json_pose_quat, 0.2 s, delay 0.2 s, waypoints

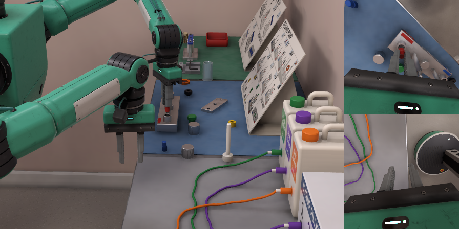R 448 -318 156, 0 1 -100, -100 -9 0, 31. L 507 167 95, -1 0 -100, -49 87 1, 11. Base. Camera 589 -1461 760, -4 92 -40, 100 4 0
{"right": {"position": [0.448, -0.318, 0.156], "rotation": [0.005, -0.738, 0.675, 0.004], "gripper": 0.031}, "left": {"position": [0.507, 0.167, 0.095], "rotation": [0.003, 0.253, -0.968, -0.002], "gripper": 0.011}, "base": [0.000, 0.000, 0.000]}

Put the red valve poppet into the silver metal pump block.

{"right": {"position": [0.448, -0.317, 0.156], "rotation": [0.006, -0.738, 0.675, 0.004]}, "left": {"position": [0.506, 0.165, 0.085], "gripper": 0.000}, "base": [0.001, 0.000, -0.001]}
